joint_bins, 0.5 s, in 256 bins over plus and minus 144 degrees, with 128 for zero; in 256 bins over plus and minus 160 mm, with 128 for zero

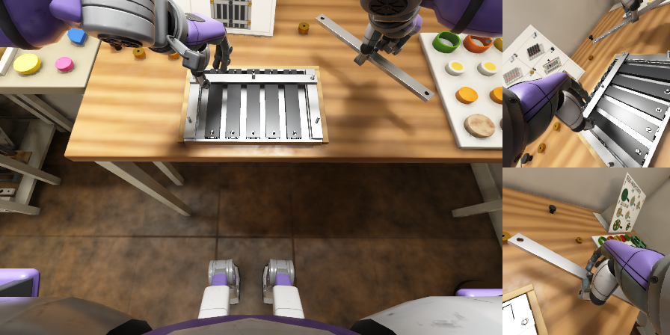R joints 117 48 -108 111 54 -93 121, 514 -244 76, 1 0 -100, 60 -80 0, 9, tips 17 30 107, 20 63 108, 6 45 63, -10 43 56. L joints 128 44 -120 126 47 -51 71, 462 75 87, 4 3 -100, -87 49 -2, 33, tips 15 -24 124, 23 -73 125, 6 -72 125, -10 -40 65. Torso joints 455. Base. Head 0 69. Camera 132 0 434, 36 0 -93, 0 -100 0

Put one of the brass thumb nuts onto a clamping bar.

128 123 127 139 124 128 127 0 128 128 128 128 128 128 128 128 128 128 128 128 129 132 127 112 158 143 82 101 128 128 128 128 127 128 128 128 128 128 128 128 128 128 128 128 128 128
